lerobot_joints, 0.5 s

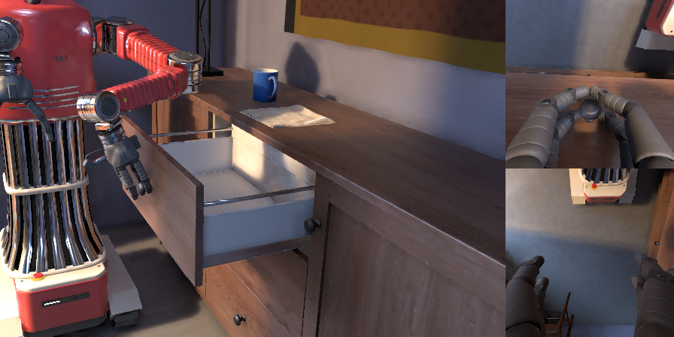R joints 104 34 -81 112 92 -98 -12, 497 -105 786, 0 0 -100, 0 100 0, 126, tips 18 -74 147, 18 74 147, -18 74 147, -18 -74 147. L joints 94 21 -91 82 70 -104 63, 601 156 653, -1 38 -93, -100 -2 0, 0, tips 18 6 146, 18 -8 146, -18 -12 147, -18 13 147. Torso joints 209. Camera 1816 -175 1154, -83 44 -33, 46 89 4
{"right_j1.pos": 104.0, "right_j2.pos": 34.0, "right_j3.pos": -80.8, "right_j4.pos": 111.7, "right_j5.pos": 92.3, "right_j6.pos": -98.4, "right_j7.pos": -12.2, "right_grip.pos": 100, "right_thumb_x.pos": 18.4, "right_thumb_y.pos": -73.8, "right_thumb_z.pos": 146.7, "right_index_x.pos": 18.4, "right_index_y.pos": 73.7, "right_index_z.pos": 146.7, "right_middle_x.pos": -18.4, "right_middle_y.pos": 73.7, "right_middle_z.pos": 146.7, "right_ring_x.pos": -18.4, "right_ring_y.pos": -73.6, "right_ring_z.pos": 146.7, "left_j1.pos": 94.4, "left_j2.pos": 20.6, "left_j3.pos": -90.9, "left_j4.pos": 82.0, "left_j5.pos": 70.5, "left_j6.pos": -103.9, "left_j7.pos": 62.5, "left_grip.pos": 0, "left_thumb_x.pos": 18.4, "left_thumb_y.pos": 5.9, "left_thumb_z.pos": 145.9, "left_index_x.pos": 18.4, "left_index_y.pos": -8.5, "left_index_z.pos": 145.8, "left_middle_x.pos": -18.4, "left_middle_y.pos": -12.3, "left_middle_z.pos": 146.7, "left_ring_x.pos": -18.4, "left_ring_y.pos": 13.2, "left_ring_z.pos": 147.1, "t1.pos": 208.8}

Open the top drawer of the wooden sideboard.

{"right_j1.pos": 103.9, "right_j2.pos": 34.0, "right_j3.pos": -80.8, "right_j4.pos": 111.7, "right_j5.pos": 92.3, "right_j6.pos": -98.3, "right_j7.pos": -12.2, "right_grip.pos": 100, "right_thumb_x.pos": 18.4, "right_thumb_y.pos": -73.8, "right_thumb_z.pos": 146.7, "right_index_x.pos": 18.4, "right_index_y.pos": 73.6, "right_index_z.pos": 146.7, "right_middle_x.pos": -18.4, "right_middle_y.pos": 73.6, "right_middle_z.pos": 146.7, "right_ring_x.pos": -18.4, "right_ring_y.pos": -73.6, "right_ring_z.pos": 146.7, "left_j1.pos": 94.8, "left_j2.pos": 20.6, "left_j3.pos": -91.6, "left_j4.pos": 82.0, "left_j5.pos": 71.1, "left_j6.pos": -103.3, "left_j7.pos": 62.7, "left_grip.pos": 33, "left_thumb_x.pos": 18.4, "left_thumb_y.pos": 28.7, "left_thumb_z.pos": 146.8, "left_index_x.pos": 18.4, "left_index_y.pos": -29.2, "left_index_z.pos": 146.8, "left_middle_x.pos": -18.4, "left_middle_y.pos": -29.1, "left_middle_z.pos": 146.4, "left_ring_x.pos": -18.4, "left_ring_y.pos": 30.6, "left_ring_z.pos": 146.7, "t1.pos": 209.8}
